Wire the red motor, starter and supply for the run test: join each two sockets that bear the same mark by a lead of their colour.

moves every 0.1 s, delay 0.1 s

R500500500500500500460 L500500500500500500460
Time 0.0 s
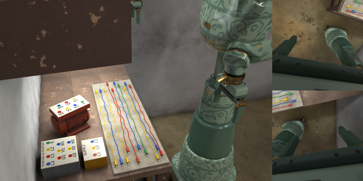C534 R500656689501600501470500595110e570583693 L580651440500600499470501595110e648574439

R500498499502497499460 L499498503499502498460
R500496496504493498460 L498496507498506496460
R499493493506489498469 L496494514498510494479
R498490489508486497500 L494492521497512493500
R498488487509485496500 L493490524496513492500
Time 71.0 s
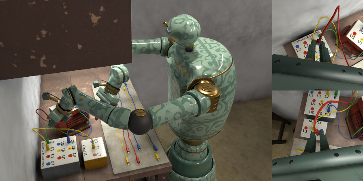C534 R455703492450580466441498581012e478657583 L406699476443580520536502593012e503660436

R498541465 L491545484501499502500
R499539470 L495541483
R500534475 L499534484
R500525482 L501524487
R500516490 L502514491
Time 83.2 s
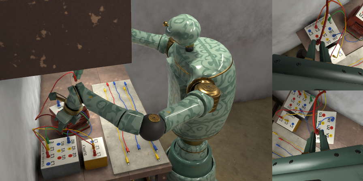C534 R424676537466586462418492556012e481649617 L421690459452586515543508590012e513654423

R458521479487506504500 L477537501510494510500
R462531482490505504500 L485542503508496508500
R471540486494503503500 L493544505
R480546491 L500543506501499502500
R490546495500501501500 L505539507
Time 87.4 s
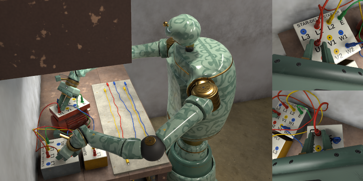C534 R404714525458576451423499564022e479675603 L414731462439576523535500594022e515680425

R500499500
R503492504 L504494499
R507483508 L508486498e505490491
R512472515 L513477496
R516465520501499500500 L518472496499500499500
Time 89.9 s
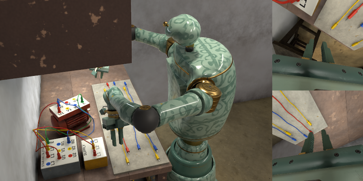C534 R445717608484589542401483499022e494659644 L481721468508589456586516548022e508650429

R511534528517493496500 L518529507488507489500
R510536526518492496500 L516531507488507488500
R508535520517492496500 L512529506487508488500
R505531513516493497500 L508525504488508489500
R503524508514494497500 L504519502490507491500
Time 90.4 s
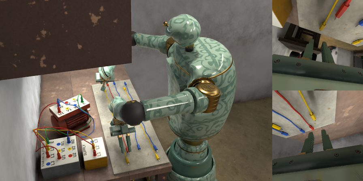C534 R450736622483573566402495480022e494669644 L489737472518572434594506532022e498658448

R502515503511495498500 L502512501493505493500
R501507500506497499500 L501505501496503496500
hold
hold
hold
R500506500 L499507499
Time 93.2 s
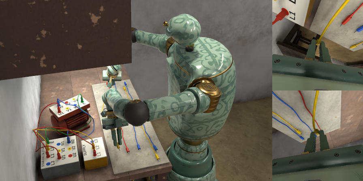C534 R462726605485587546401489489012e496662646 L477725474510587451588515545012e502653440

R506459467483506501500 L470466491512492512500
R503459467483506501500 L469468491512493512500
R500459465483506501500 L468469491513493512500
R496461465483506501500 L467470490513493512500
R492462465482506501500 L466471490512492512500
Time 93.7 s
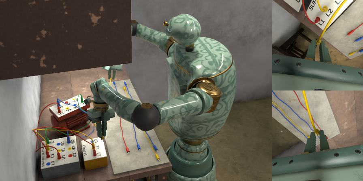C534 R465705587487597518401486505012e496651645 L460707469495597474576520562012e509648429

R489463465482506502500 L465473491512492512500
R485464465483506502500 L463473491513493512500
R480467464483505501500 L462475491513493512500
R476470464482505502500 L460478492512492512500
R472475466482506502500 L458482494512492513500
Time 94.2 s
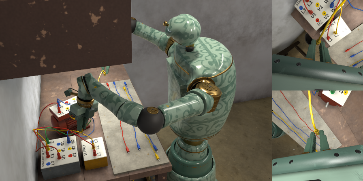C534 R457685567485598488403488521012e492646639 L440692464476597496562518577012e512649425

R467480467483506502500 L457486497512492513500
R463488467483506502500 L455493500513492512500
R459495470483506502500 L455504504513492512500
R456505473482507502500 L461518510513492513500
R456514477483507502500 L471530514512493513500
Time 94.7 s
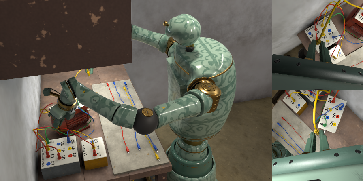C534 R438676549480589459406494534012e486650629 L416687462455589513546509589012e507654431

R458523481486505502500 L483539516510494511500
R461531485489504502500 L493544517508495508500
R468540489494503502500 L500546515505497505500
R475545493 L505545513
R485545496 L508541510
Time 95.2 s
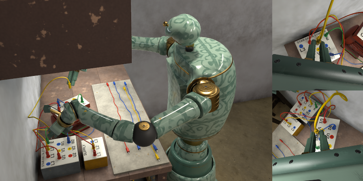C534 R417689538474577442409502542012e481665620 L407708470439577521535501594012e507670431

R494541498 L509535507e504514499
R500530500 L508525504
R503519500 L506515502
R503509501 L504507501
hold
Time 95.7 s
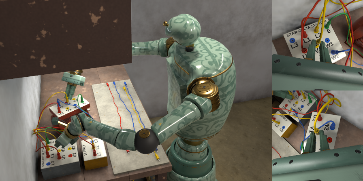C534 R413708537473577442410501543012e481675616 L411725473439576522535501594012e509677430

hold
hold
R500503499 L500502500
R500506497 L500504500
R500505494 L501504500
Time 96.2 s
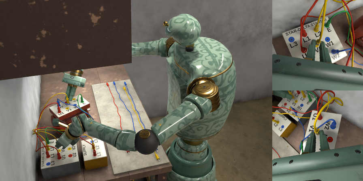C534 R413709537473577442410501543012e482675616 L411726473439576522535501594012e509678430

R500502492
R499500491 L501500500
R499499491
hold
hold
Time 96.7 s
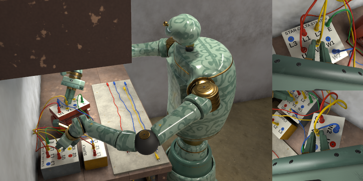C534 R412711532473577442410501543012e481676613 L411727473439576522535501594012e510678430

hold
R501499500
L500499500
hold
hold
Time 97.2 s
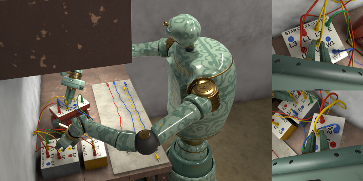C534 R412711532473577442410501543012e481676612 L411727473439576522535501594012e509678430

hold
R500499500499500500500 L501499500501500500500
R500499500498500501500 L500500500
R501501500 L500503500
R501503500 L501506501
R500505500 L501507500
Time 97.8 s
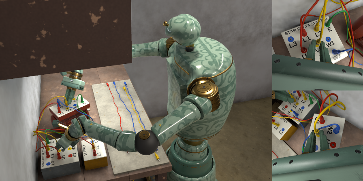C534 R412711532473576440410501543012e481677613 L411728473439576522535500594012e509679431

R501507500 L500507500
R501505501 L500505500
hold
hold
hold
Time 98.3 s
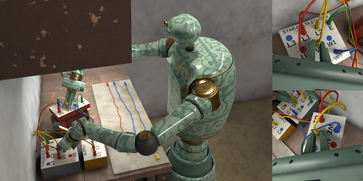C534 R412713532472575440410501543012e481678613 L411730473439576522535500594012e510680431

R501506500502500499500 L500505500500500499500
R501510500 L500509500499500498500
R501513500503500498500 L500512500499500498500
R500514500 L500513500499500498500
R500513500 L500513500499500497500
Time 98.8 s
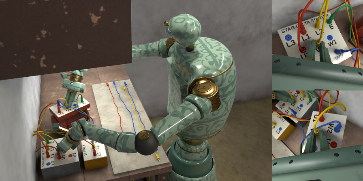C534 R412714532472576441410500543012e481679612 L411732473440577522535500594012e509681432

hold
hold
R501506500502500498500e499497501 L500505500500500498500
R501499500501500499500e499495503 L500499499500500500500
R501498500500499499500e499497502 L500497500
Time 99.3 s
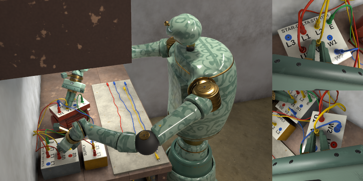C534 R412715532472575441410500543012e481678613 L411732473439576522535500594012e509681432

R501497501
hold
hold
R501497500500500500510 L501497499500500501510
hold
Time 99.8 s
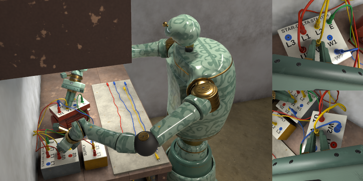C534 R412715532473576441410501543012e481678613 L411732473440577522535500594012e509681431

hold
hold
R501496503 L502497500
R504487507 L507489499
R508475515 L514477497
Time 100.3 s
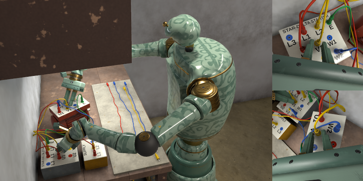C534 R412712533473576441410501543022e481677614 L411730473439576522535501594022e510681431

R512465523 L521467495
R516463530503499500500 L528463495498502498500e514477478
R519465536507497500500 L533464495495503494500
R522471540511496499500 L537469497492505491500
R524479543515495498500 L540473499489507489500
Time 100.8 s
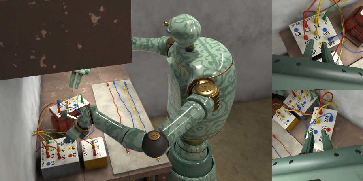C534 R420695549474580446409498541022e484668627 L425712470444580520538504593022e516671421

R525488545517494498500 L543479501488507487500
R526494547518493498500 L546485503487507487500
R527501547518493498500 L547491505487508487500
R527506547518494498500 L548497506488508486500
R526511546518494498500 L548501507488507486500
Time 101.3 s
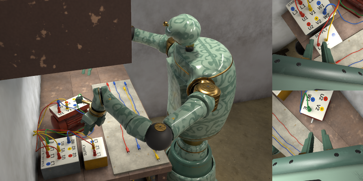C534 R434691574481594471405489529022e491658640 L449704472465593506552514584022e519659417

R526514546518494498500 L548505509487507487500
R526517544518494498500 L547509510487508487500
R526520543518494498500 L546512510487508487500
R526522542518494497500 L545515511487507486500
R525524541518494497500 L543517512487507487500
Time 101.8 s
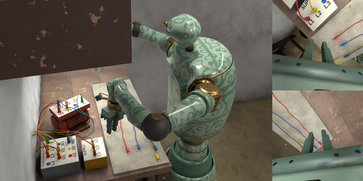C534 R448700598485599500402485514022e501657651 L474708477487598487567519572022e517651420

R525526541518494498500 L543518512487507487500
R525527540518494498500 L542520511488507487500
R525528538518495498500 L541521512488507487500
R524529536518495498500 L540522512488507487500
R525530535517494498500 L538523512488507487500
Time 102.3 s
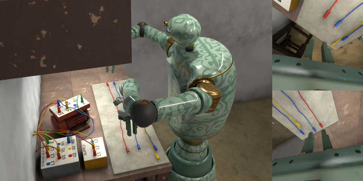C534 R462714619487594531401487498022e511661660 L497720483506593464580517558022e507647433

R525531534517494498500 L537524512488507487500
R525532533518495499500 L537525512488508488500
R526533531518495499500 L536526512488508488500e483524547
R525532526517494498500 L533525511488507488500e487528545
R523530521517494498500 L529524509488506488500e492529545
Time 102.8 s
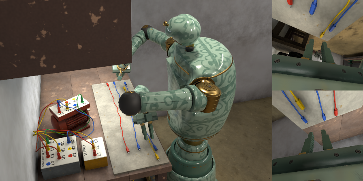C534 R476732637484579559402493484022e519667664 L517734490520579442590509542022e495654457

R519525515515495499500 L523519507489506489500e496526539
R513516508513496499500 L515513505492505491500e499518529
R508509503509497499500 L508508502495504494500e500511518
L503503500498502497500
R501500500 L501500500
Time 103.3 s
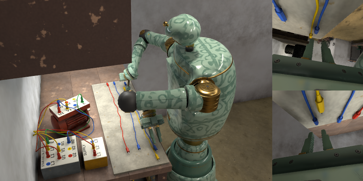C534 R483742643480564574403500475022e517673662 L526742493525564427595500533022e493666476

hold
hold
R500507499 L497507500500498501496
R499514499 L494514501500497501500
R499515499 L496515501
R500513499500499499500 L499513500
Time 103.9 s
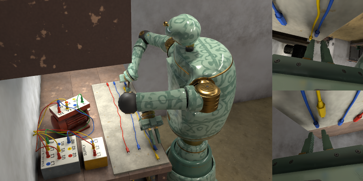C534 R483745643481565574403500475022e516675661 L525745493527564428594500535018e493668476

R501509500 L501509500
R500505500500500500500 L501506500
L501505500
R500500499
hold
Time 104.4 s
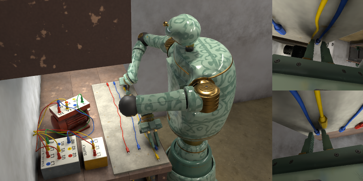C534 R483750642481565574403501475022e515677660 L525749493527564428594500535018e494672477

R501500500500500500478 L501501500501500500482
hold
hold
R500499500
hold
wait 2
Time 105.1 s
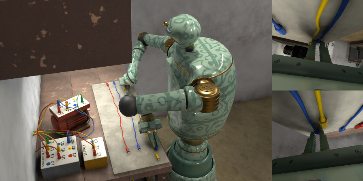C534 R483750642481565574403501475012e515677660 L525749493526564428594501535012e494672477

R498494492496501500500 L493497500504498502500
R496488481491502500500 L482492499508496506500e500492476
R494481469487503500500 L470485497510495509500
R492474461485503499500e488485495 L462478496511495510500
R491471458485503499500 L459474495511495510500
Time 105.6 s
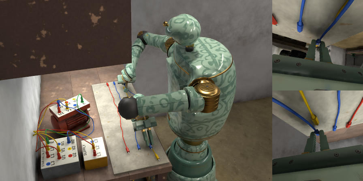C534 R481743632483575564403497478012e514675660 L515745492524575438591505541012e493667467

R491470458485503499500 L459473494511494510500
R491469458484504499500 L461472493511494511500
R491468459484504499500 L462471492512494511500e513483464
R490467459484503499500 L461470492512494511500e515488464
R490467459484503499500 L462470491511494511500
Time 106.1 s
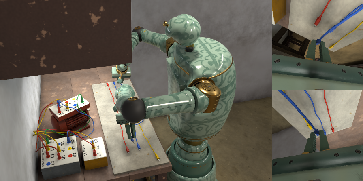C534 R475726610488591540401493486012e506666655 L492729489513590459584512553012e498655447

R490467460484504500500 L462469491511494511500
R489468461484504500500 L463470492511494510500
R488467461484503499500 L462470492511494511500
R488467461485503499500 L462471492511495511500
R488467461485503500500 L461471492512495511500
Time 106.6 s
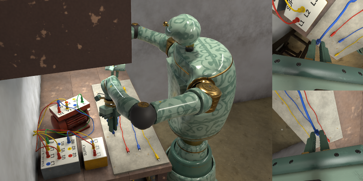C534 R469708587491599513400492495012e499658649 L471712484498598480574515565012e506649433

R486467462484503500500 L461470492512494511500
R485467462484503499500 L461471492512494511500
R484468462484504499500 L460472493511494511500
R481468462484504500500 L458473493511494511500
R480469463484503500500 L458476494512494511500
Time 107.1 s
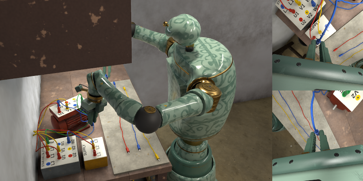C534 R460690566492598484400493504012e492653641 L449696479479598501563513576012e510649427

R477470463484503500500 L456478496512494511500
R474473464484504500500 L454481497512494512500
R469478466484504500500 L452487500512494512500
R464483468484504500500 L451495502512494511500
R458495473484504500500 L454510506511494511500
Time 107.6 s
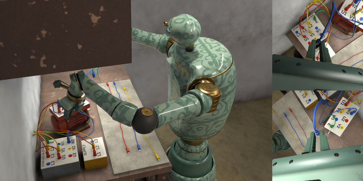C534 R445676546492590457401497512012e485652629 L423686477459589519552506585012e507653431

R454507479484504500500 L459524510511494512500
R457522489487504501500 L470536511510495510500
R462535498490503501500 L482544512508496508500
R470544504494502501500 L492549511
R479549507 L499550510
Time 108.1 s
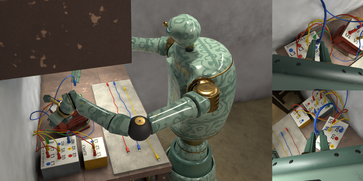C534 R423685538490577437402501517012e481664619 L406703481443577529543499590012e503667437

R488548507 L504546507
R496542505 L507539503
R501531503 L507528500
R503519501 L505517500501500500500
R503509501 L503508501
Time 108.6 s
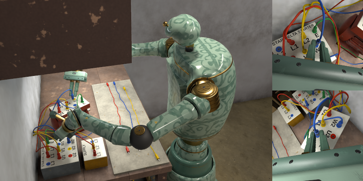C534 R419706540489576436402500518012e482677618 L408724483443577529544498590012e505679437

L502502500
hold
hold
R503503498 L500502502
R505507496 L500505502
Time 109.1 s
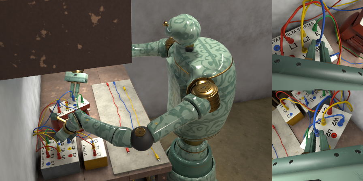C534 R419708541489576436402500518012e483678618 L408725483443577529543498590012e506680437

R504508497 L500507501
R502507499 L500507500
R500507500 L501507500
R500507500 L501507500
R501505501 L501507500
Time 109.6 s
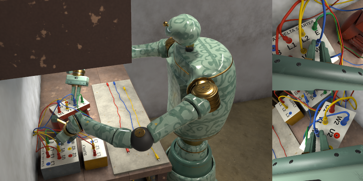C534 R420712539489576436402500518012e483681618 L408729484442576529543498590012e506682438

hold
R501501501
R501501501500500499500
hold
hold
R501505500502500500500 L500505501499500499500
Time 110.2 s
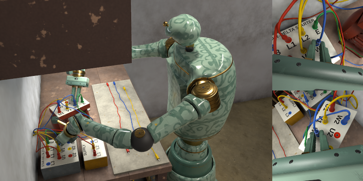C534 R420713539489576436402501518012e484682618 L408730483443576529543498590012e506683438

R501510500 L500509501499500498500
R500513500503500499500 L500512501499500498500
R500513500 L500513501499500498500
R501514500
R501514500503499498500
